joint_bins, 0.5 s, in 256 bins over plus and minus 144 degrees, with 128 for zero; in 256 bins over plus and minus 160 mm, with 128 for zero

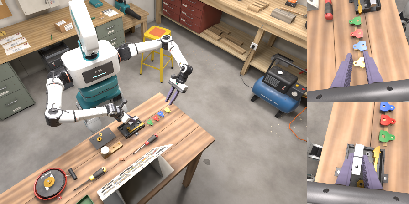R joints 93 23 -104 102 -78 48 -24, 407 73 924, -5 52 -85, 99 12 1, 21. L joints 110 74 -113 90 -53 75 -74, 460 336 991, 6 -54 -84, -99 -11 0, 27. Torso joints 375. Base. Camera 1171 -279 2103, -53 36 -77, 56 83 0

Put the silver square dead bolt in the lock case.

127 128 128 128 128 128 128 23 128 128 128 128 128 128 128 55 128 128 128 128
